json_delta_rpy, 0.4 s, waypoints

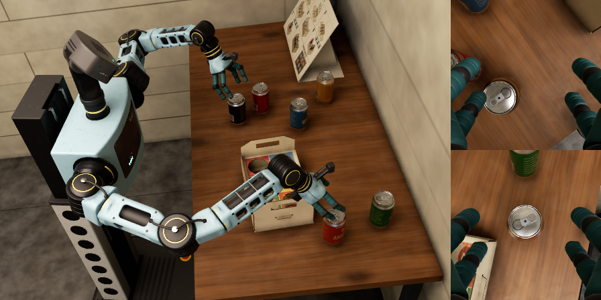R 696 -107 209, 53 24 -81, 42 -91 0, 81, tips 19 -49 131, 19 48 131, -19 48 131, -19 -48 131. L 381 375 213, 43 -21 -88, -44 -90 0, 81, tips 19 49 131, 19 -48 131, -19 -48 131, -19 48 131. Base. Camera 616 -998 1353, -15 68 -72, 99 11 -9

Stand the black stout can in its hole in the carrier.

{"right": {"position": {"x": 0.1, "y": 0.0, "z": -0.1}, "rotation": {"roll": 0.0, "pitch": -0.1, "yaw": 0.0}, "thumb": {"thumb_x": 0.0, "thumb_y": 0.2, "thumb_z": -0.1}, "index": {"index_x": 0.0, "index_y": 0.9, "index_z": -0.1}, "middle": {"middle_x": 0.0, "middle_y": 0.9, "middle_z": -0.1}, "ring": {"ring_x": 0.0, "ring_y": -0.8, "ring_z": -0.1}}, "left": {"position": {"x": -25.1, "y": 67.9, "z": -3.4}, "rotation": {"roll": -0.8, "pitch": -1.8, "yaw": 5.5}, "thumb": {"thumb_x": 0.0, "thumb_y": 0.3, "thumb_z": 0.0}, "index": {"index_x": 0.0, "index_y": -0.3, "index_z": -0.1}, "middle": {"middle_x": 0.0, "middle_y": -0.3, "middle_z": -0.2}, "ring": {"ring_x": 0.0, "ring_y": 0.7, "ring_z": -0.1}}, "base": {"forward": -0.1, "left": 0.2, "turn_left": 0.0}}
